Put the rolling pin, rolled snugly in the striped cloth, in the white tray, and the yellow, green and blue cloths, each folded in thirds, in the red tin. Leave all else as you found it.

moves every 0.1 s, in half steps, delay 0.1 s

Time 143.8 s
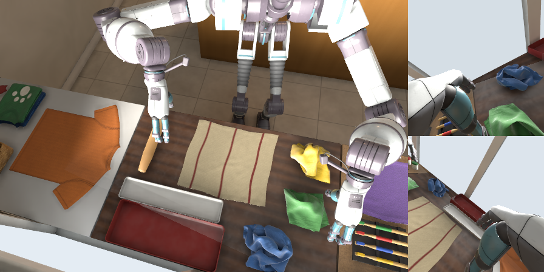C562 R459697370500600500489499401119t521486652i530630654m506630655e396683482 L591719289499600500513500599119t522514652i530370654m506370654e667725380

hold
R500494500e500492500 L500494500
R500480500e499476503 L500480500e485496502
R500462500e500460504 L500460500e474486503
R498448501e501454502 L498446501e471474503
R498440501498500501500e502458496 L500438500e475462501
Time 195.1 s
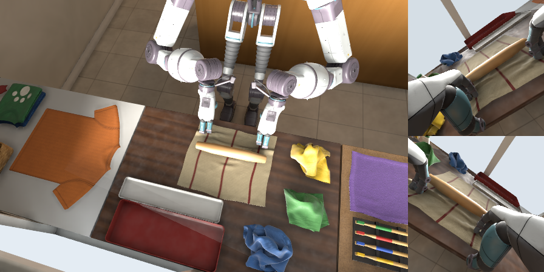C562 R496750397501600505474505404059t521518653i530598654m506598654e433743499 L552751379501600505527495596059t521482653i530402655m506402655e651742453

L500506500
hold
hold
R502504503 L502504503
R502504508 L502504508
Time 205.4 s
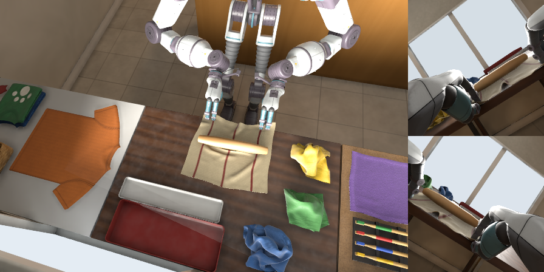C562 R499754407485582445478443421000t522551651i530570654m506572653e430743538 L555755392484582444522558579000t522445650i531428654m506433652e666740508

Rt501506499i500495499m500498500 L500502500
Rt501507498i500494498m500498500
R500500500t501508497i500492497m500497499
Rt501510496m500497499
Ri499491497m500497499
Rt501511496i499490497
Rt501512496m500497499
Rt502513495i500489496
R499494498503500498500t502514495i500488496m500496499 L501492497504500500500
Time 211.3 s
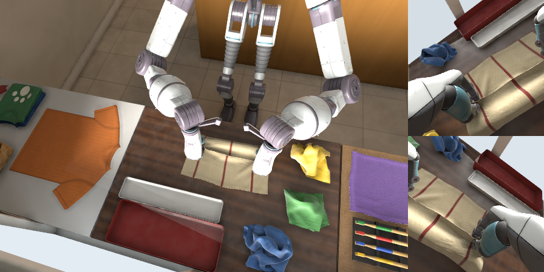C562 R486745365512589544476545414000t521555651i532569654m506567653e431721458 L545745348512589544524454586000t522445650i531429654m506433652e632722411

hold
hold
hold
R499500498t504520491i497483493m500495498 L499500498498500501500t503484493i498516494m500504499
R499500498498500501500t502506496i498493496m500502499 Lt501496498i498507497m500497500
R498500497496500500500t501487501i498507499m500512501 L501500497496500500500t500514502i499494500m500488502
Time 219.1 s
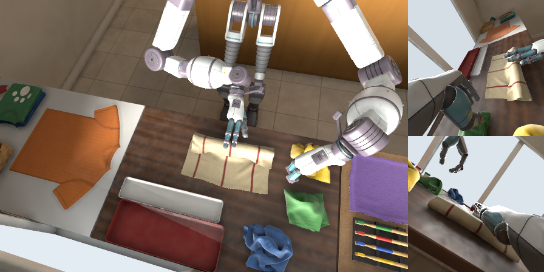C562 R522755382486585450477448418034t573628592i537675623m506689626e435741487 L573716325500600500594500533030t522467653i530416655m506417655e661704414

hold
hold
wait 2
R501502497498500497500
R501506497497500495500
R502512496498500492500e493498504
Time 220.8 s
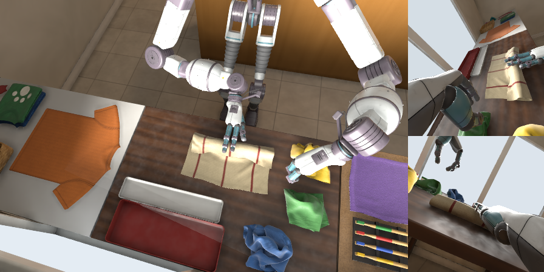C562 R524763380497584446470447420034t573628591i537675623m506689626e434742492 L573716325500600500594500533030t522467653i530416655m506417655e661704414

Ri501502497
hold
Ri500501498
hold
hold
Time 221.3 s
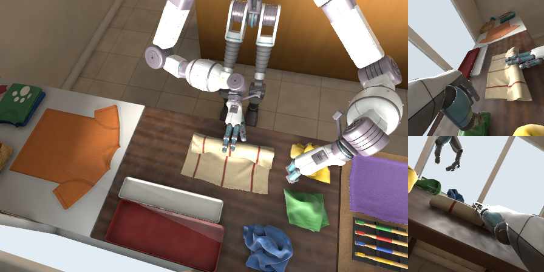C562 R523763380497584446470447420035t573628591i537677620m506689626e434742492 L573716325500600500594500533030t522467653i530416655m506417655e661704414

R500504500
R501504502
R500504504
R502502508
R503502510
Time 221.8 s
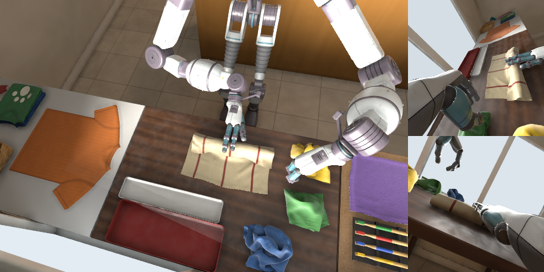C562 R524764381497584446470447420035t573628591i537677619m506689626e434742493 L573716325500600500594500533030t522467653i530416655m506417655e661704414

R505500513
R505500516
R504502519
R505502520
R506500522e495500507
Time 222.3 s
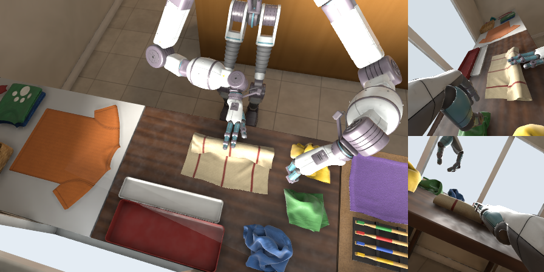C562 R525764385497584446470447420035t573628591i537677619m506689626e435743495 L573716325500600500594500533030t522467653i530416655m506417655e661704414

R506500522
R507500519
R506500518
R505500516m500500501
R503502512
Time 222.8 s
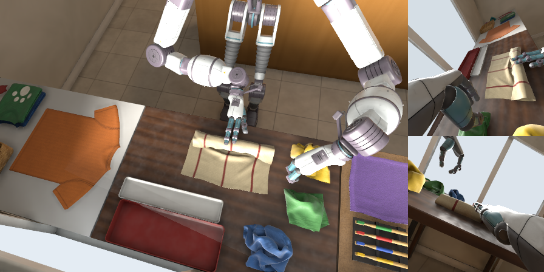C562 R526764390497584445470447421035t573628591i537677619m506690625e434744498 L573716325500600500594500533030t522467653i530416655m506417655e661704414

R502502508
hold
R501500502m500498503
Rm500497503
hold
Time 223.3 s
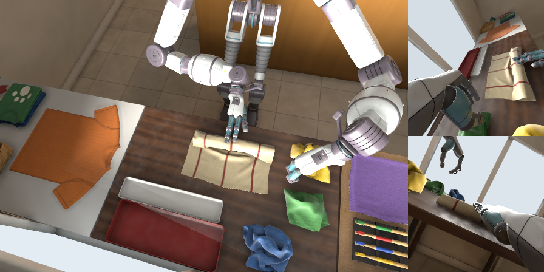C562 R526764391497584445470447421036t573628591i537677619m506691624e435744499 L573716325500600500594500533030t522467653i530416655m506417655e661704414

hold
Rm500497503
hold
R499502498
R499502494
R497502488
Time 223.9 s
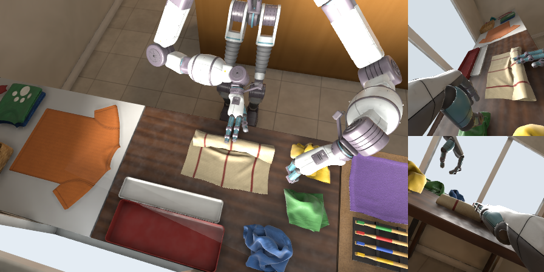C562 R526764391497584445470447421035t573628591i537677619m506690625e435744499 L573716325500600500594500533030t522467653i530416655m506417655e661704414

R495502484m500497504
R493502481
R494500478e493492483
R493500476
R492500474
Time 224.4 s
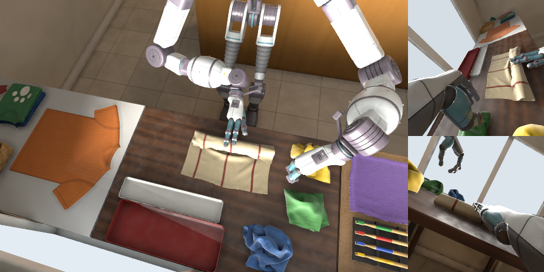C562 R525764386497584445470447421035t573628591i537677619m507689627e434743496 L573716325500600500594500533030t522467653i530416655m506417655e661704414

R494502473
R493502472m499499501
R494500473
R492500474
R492500474m499500500e495492484
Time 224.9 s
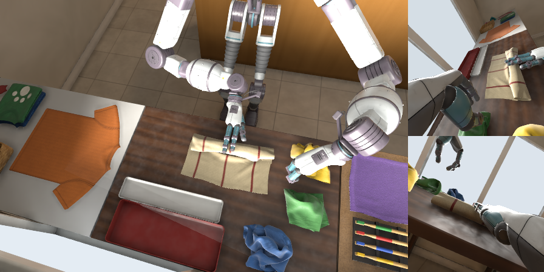C562 R523764379497584446470447420034t573628591i537677619m506688628e435742493 L573716325500600500594500533030t522467653i530416655m506417655e661704414

R492500474m500501499
R493500476m500501498
R493500481
R494500482m500501499
R496500486
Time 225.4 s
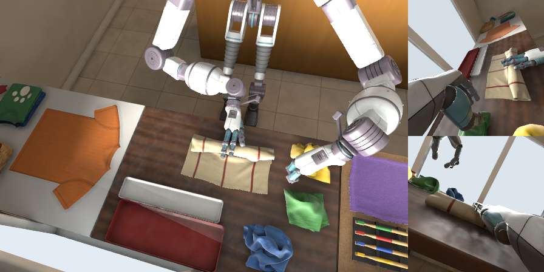C562 R522764374497584446470447420035t573628591i537677619m506689626e434741490 L573716325500600500594500533030t522467653i530416655m506417655e661704414

R498500489
hold
R498500497
hold
hold
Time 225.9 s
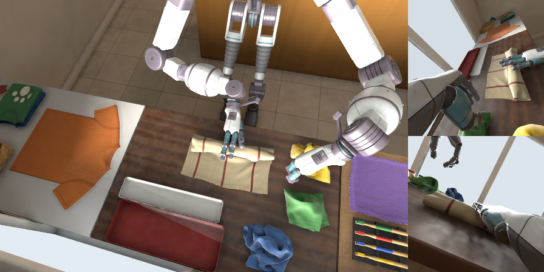C562 R521764372497584446470447420035t573628591i537677619m506690626e435741489 L573716325500600500594500533030t522467653i530416655m506417655e661704414

hold
R498502492
R495504484
R494504478e495492484
R493504476t499499501
R492502474t499499502
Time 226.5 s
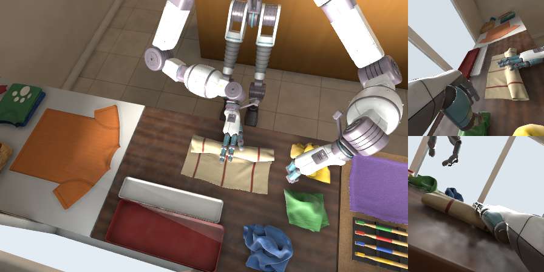C562 R520764369497584445470447421035t573629590i537677619m506690626e434740486 L573716325500600500594500533030t522467653i530416655m506417655e661704414

R491502473
R493502472
R493504472t499499502
R492504470t498499503
R490506471e499492482
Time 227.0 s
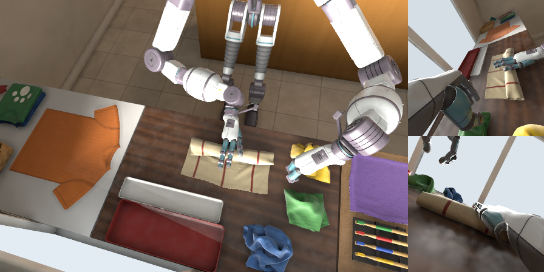C562 R519764362497583445470447421035t573628591i537677619m506690626e435739483 L573716325500600500594500533030t522467653i530416655m506417655e661704414

R490508471t497499503
R490510471503500501500
R490510471t498499503
R491510473t500499503
R493510476
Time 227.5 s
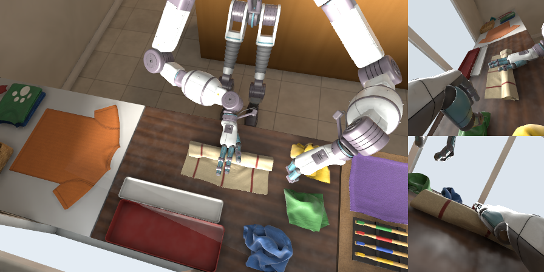C562 R517763356498584445470447421035t572628591i537677619m506690626e435738480 L573716325500600500594500533030t522467653i530416655m506417655e661704414

R491510477t498499503
R491512480e499494487
R492512482
R493512483t497500502
R495512487
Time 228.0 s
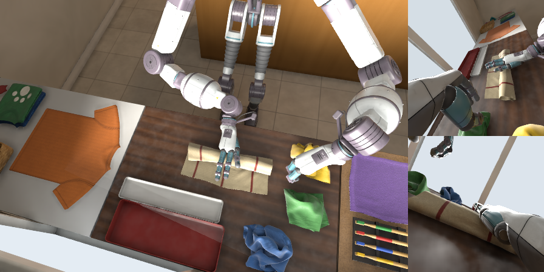C562 R516763350498584446470447420035t572628592i537677619m506690626e435736476 L573716325500600500594500533030t522467653i530416655m506417655e661704414

hold
hold
hold
hold
hold
R498502501
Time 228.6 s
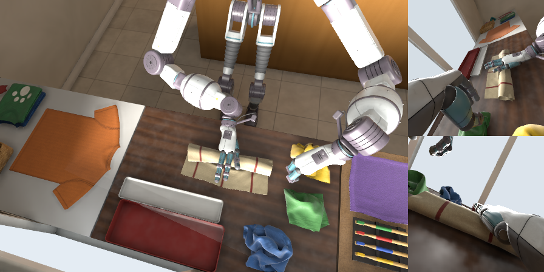C562 R515763350498584446470448420035t572628592i537677619m506690626e436736476 L573716325500600500594500533030t522467653i530416655m506417655e661704414

R499492505
R500480507
R503474510t500501499
R506478518t501501498e494494501
R509488527e493498508
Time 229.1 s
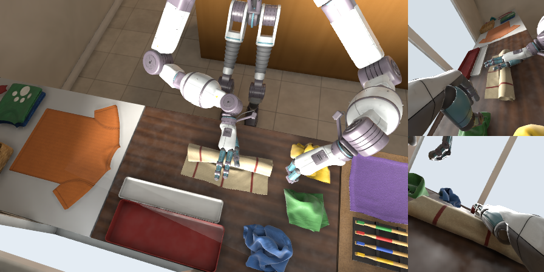C562 R515759351497584446470448420036t572628593i537677619m506690626e435736476 L573716325500600500594500533030t522467653i530416655m506417655e661704414

R513496546t499501499e493506520
R518500563e496514533
R519502570t499500500e496514537
R518500563e498512533
R514506548t501500500e498510524
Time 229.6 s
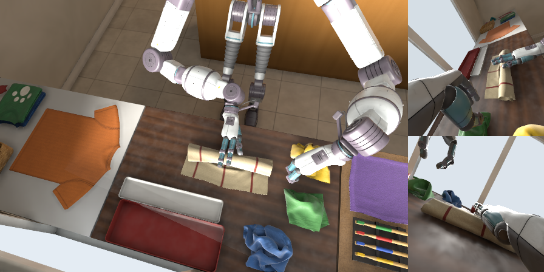C562 R520758366497584446470447420035t571628592i537677619m506690626e433738483 L573716325500600500594500533030t522467653i530416655m506417655e661704414

R508510530t501500500
R505518516
R504522511
R502522508
R502520508
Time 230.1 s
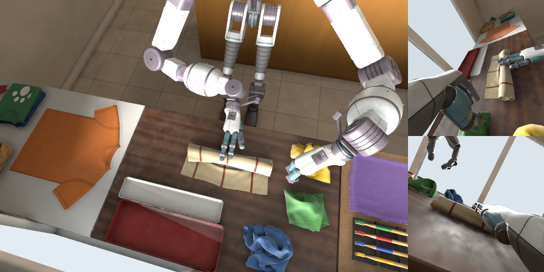C562 R521761371497584446470447420035t573628592i537677619m506690626e434740487 L573716325500600500594500533030t522467653i530416655m506417655e661704414

R500514504t501500500
hold
Rt499500500
Rt496501500
hold
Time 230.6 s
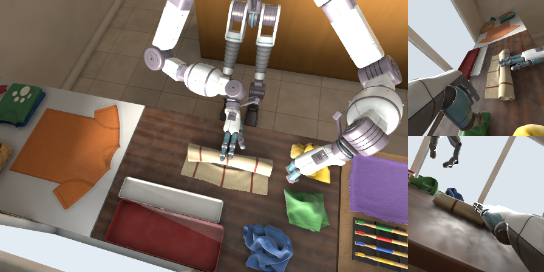C562 R521764372497584446470447420037t575627592i537677619m506690626e434741488 L573716325500600500594500533030t522467653i530416655m506417655e661704414

R498500497t494503500
R498504492t497502500
R496504486t497501500
R495504484t501500500
R495502480e496492486
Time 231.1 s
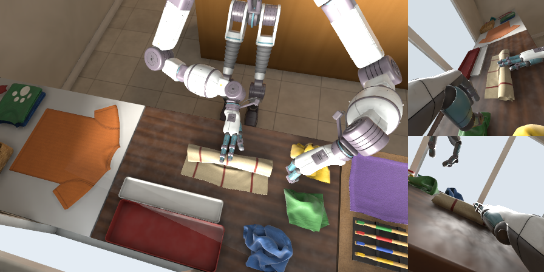C562 R520764369497584446470447420036t574628592i537678619m506690625e434740487 L573716325500600500594500533030t522467653i530416655m506417655e661704414

R494500478t501500500
R493500476t499500500
R492500474
R493498472
R492498470t499500500
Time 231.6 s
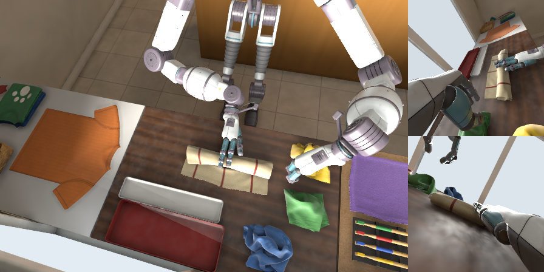C562 R519764363497584446470448420036t573628592i537677619m506690626e434739484 L573716325500600500594500533030t522467653i530416655m506417655e661704414

R492500470e501492481
R492500470e498492480
R491498468e500492479
R490498467e502494483
R490500467e502492483
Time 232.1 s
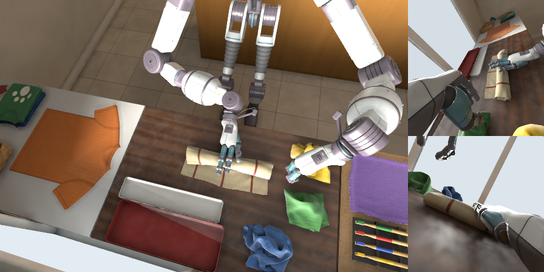C562 R517764355497584446470448420036t572628591i537677619m506690626e435737479 L573716325500600500594500533030t522467653i530416655m506417655e661704414

R491500468
R492500470
R492500470t500500501
R492500470
R493500472
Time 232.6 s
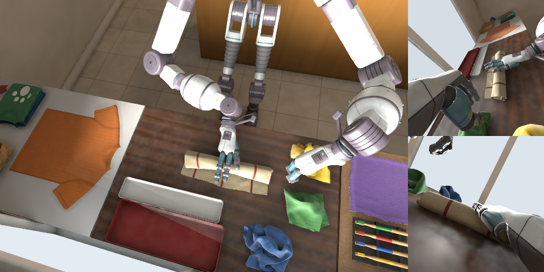C562 R515763348497584446470447420035t573628591i537677619m506690626e435736476 L573716325500600500594500533030t522467653i530416655m506417655e661704414

R491500473e502490483
R490500471e501490481
R490500471t498500501e501490481
R492502470
R492500470
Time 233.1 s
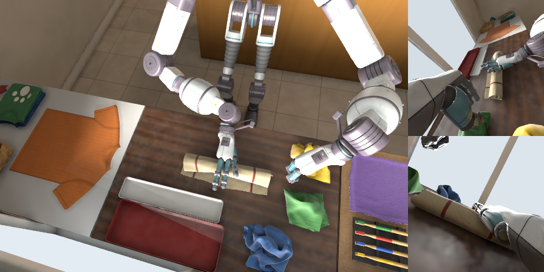C562 R513763341497584446470448420035t572628592i537677619m506690626e436734471 L573716325500600500594500533030t522467653i530416655m506417655e661704414

R490500471
R491500473
R492500474
R494502473
R493502472e502490483
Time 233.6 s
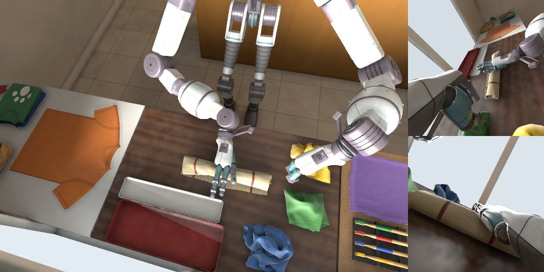C562 R511762334497584446470448420035t572628592i537677619m506690626e437733468 L573716325500600500594500533030t522467653i530416655m506417655e661704414

R492502470
R490502471
R491502473
R491502473
R491504473
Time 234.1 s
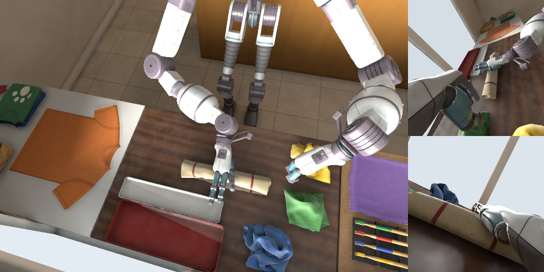C562 R509762327498584446470448420035t572628592i537677619m506690626e439730463 L573716325500600500594500533030t522467653i530416655m506417655e661704414

R492504474
R494504478e502492487
R494506482
R496506489
hold
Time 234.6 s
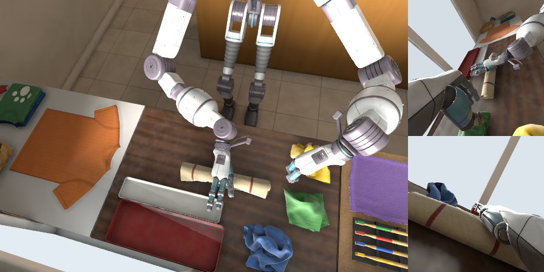C562 R508762322498584446470448420035t572628592i537677619m506690626e439729460 L573716325500600500594500533030t522467653i530416655m506417655e661704414

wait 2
Rt500500499
R498506497
R497504490
R496504481t500501500
R495504475t499501500
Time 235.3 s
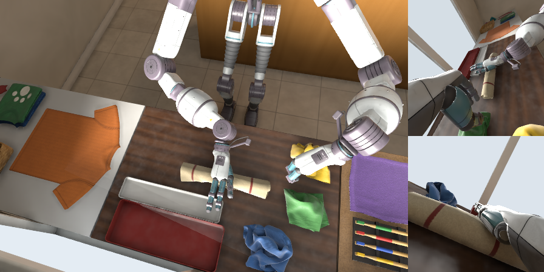C562 R507762321498584446470448420035t571628591i537677619m506690626e440729460 L573716325500600500594500533030t522467653i530416655m506417655e661704414

R493502472t497501500
R491502473
R490504475t498500501e504492486
R494502482e503492489
R495504487t499500501e502496492
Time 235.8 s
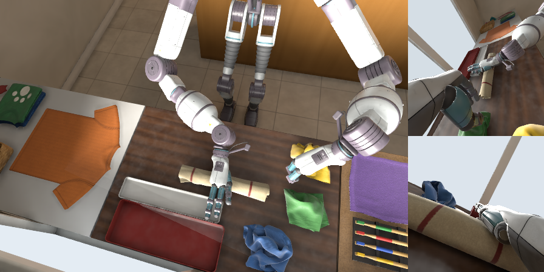C562 R506761315497584446470448420034t569629591i537677619m506690626e442727456 L573716325500600500594500533030t522467653i530416655m506417655e661704414

Rt497501500
Rt497501500
R500504500
Rt498500500
hold
Rt498501500
